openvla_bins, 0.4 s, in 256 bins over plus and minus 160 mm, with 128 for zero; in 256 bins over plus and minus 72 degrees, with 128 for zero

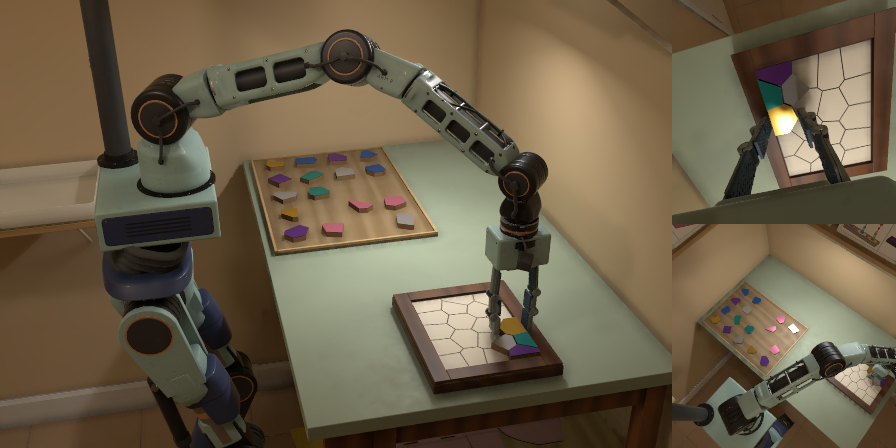R 314 171 1497, 3 89 46, -98 12 -17, 48. Base. Camera 907, -3 -88 -47

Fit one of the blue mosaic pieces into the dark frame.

128 119 123 128 128 128 89 128 128 128
